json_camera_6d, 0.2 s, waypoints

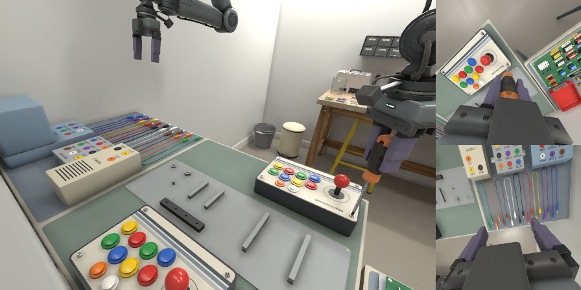R -265 -323 732, -14 93 35, -80 -31 51, 94. L 314 29 382, 1 88 47, 7 47 -88, 32. Base. Camera 400, 4 -88 -48
{"right": {"position": [-0.265, -0.323, 0.732], "rotation": [-0.586, 0.207, -0.783, -0.798, -0.314, 0.514], "gripper": 0.094}, "left": {"position": [0.314, 0.029, 0.382], "rotation": [0.997, -0.043, 0.060, 0.073, 0.470, -0.880], "gripper": 0.032}, "base": [0.000, 0.000, 0.000]}

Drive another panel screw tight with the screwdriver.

{"right": {"position": [-0.265, -0.324, 0.733], "rotation": [-0.586, 0.207, -0.783, -0.798, -0.314, 0.514], "gripper": 0.094}, "left": {"position": [0.314, 0.025, 0.381], "rotation": [1.000, -0.006, 0.001, 0.004, 0.462, -0.887], "gripper": 0.023}, "base": [0.000, 0.000, 0.000]}
